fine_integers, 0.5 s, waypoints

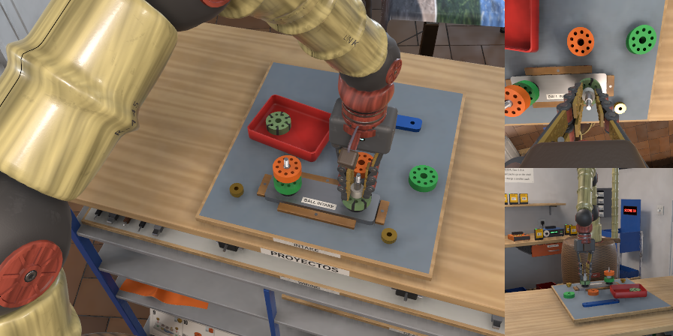R 576 -137 83, 0 0 -100, 11 -99 0, 20. Camera 9 -295 868, 53 34 -78, 44 -90 -9
57572,-13693,8296,-31357,-1744,-47,2005

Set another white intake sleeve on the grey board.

57487,-13957,14503,-31357,-1743,-44,1406
